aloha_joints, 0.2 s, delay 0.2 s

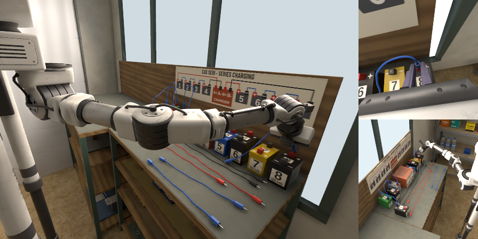R joints 65 86 -76 46 94 -55 -27, 901 -474 134, 70 -1 -71, 2 -100 4, 13. Torso joints 659. Base. Camera 236 -636 410, 59 74 -33, 79 -61 4
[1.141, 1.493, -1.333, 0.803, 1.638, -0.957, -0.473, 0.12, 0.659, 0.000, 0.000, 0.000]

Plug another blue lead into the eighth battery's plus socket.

[1.141, 1.491, -1.334, 0.803, 1.637, -0.958, -0.473, 0.26, 0.659, 0.000, 0.000, 0.000]
